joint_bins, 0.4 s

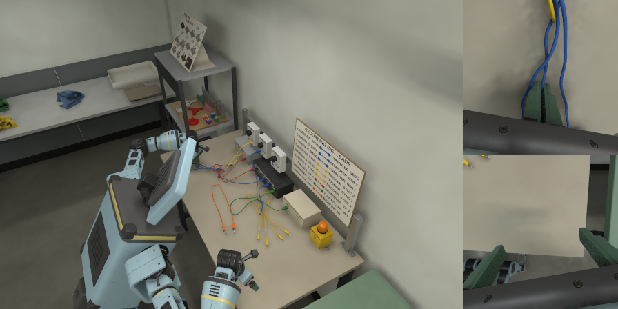R joints 135 92 -77 137 97 -89 31, 385 -372 148, 33 9 -94, 26 -97 0, 110. L joints 120 75 -86 90 92 -87 -39, 506 504 25, 3 -5 -100, -81 -59 0, 2. Torso joints 304. Base. Camera 91 -966 1310, 32 71 -63, 90 -44 -4

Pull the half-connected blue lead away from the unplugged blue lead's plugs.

128 128 128 128 128 128 128 255 126 128 127 128 127 131 128 1 128 128 128 128
